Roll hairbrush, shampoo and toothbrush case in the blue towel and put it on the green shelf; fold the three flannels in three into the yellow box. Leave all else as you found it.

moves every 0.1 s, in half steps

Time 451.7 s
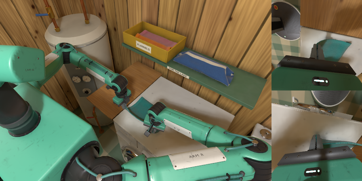C549 R516708351495600505407494537003e572615283 L473708392504600498566499575003e392631438

R486512488499498502500e499504507 L489514488497500500500
R492504494e498496509 L492506494
Re499500504
R498500499500500500500
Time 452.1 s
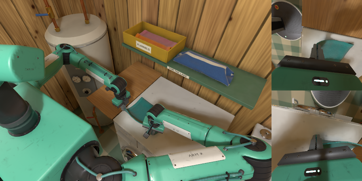C549 R515709350495600505407493536003e572616283 L472709391504600497566500575003e392632438

hold
hold
hold
R494496495 L494498495
R491494492 L489496488
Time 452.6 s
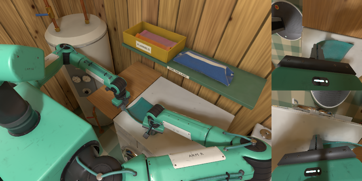C549 R514709349495600505407493536003e572616283 L472709390504600497566500575003e392632438

R488492490 L484494484
R485490487 L481492482
R483490486500500500500 L481492479
R485492487 L483492480
